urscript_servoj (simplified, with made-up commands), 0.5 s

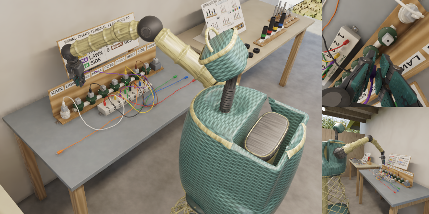R joints 123 -8 15 65 -24 -62 102, 938 -57 220, 5 -22 -97, 96 26 -1, 12. Torso joints 681. Base. Camera -266 944 1355, 41 -64 -65, -82 -58 5
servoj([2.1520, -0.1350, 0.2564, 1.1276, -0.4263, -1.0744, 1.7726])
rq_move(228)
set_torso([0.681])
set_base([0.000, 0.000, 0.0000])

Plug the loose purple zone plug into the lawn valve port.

servoj([2.0381, -0.2516, 0.1843, 0.9862, -0.3981, -1.1331, 1.9413])
rq_move(255)
set_base([0.000, 0.000, 0.0002])
